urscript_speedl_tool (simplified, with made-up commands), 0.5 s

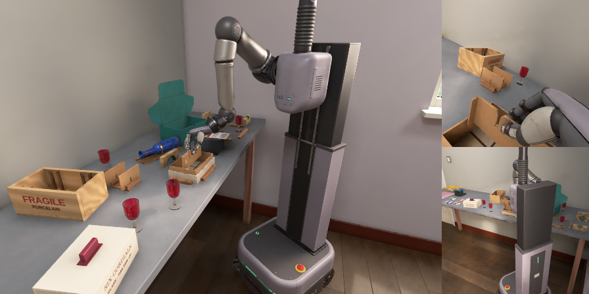R -113 381 859, -24 82 -52, -97 -17 18, 0, tips 13 33 104, 17 45 106, 4 43 105, -10 39 102. Base. Camera 468, 0 39 92, 100 0 0

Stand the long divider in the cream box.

speedl(in_tool([-0.028, -0.009, 0.040, 0.00, 0.02, 0.01]), a=5)
rq_move(255)
set_thumb([0.001, -0.003, 0.001])
set_index([0.001, 0.003, 0.001])
set_middle([0.000, 0.000, 0.000])
set_ring([0.000, 0.000, 0.000])
set_base([0.000, 0.000, 0.000])
